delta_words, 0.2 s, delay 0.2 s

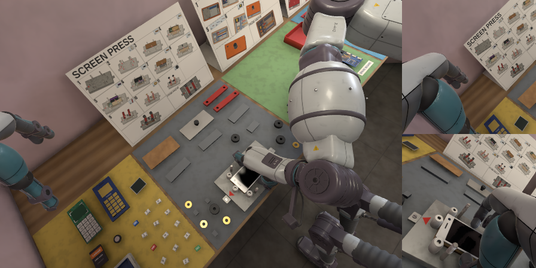R 91 622 196, -9 99 10, -68 -14 72, 34, tips 22 22 140, 23 97 144, 9 56 78. L -314 323 127, 0 100 0, 43 0 -90, 119, tips 21 14 152, 30 -130 154, 6 -130 154. Camera 648, -9 88 47, 99 10 0

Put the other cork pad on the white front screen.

R left 32 up 46 away 9 tipnear 1 tipright 1 close 2t501498499i500500499m500498510 L right 0t500500500i500500500m500500500
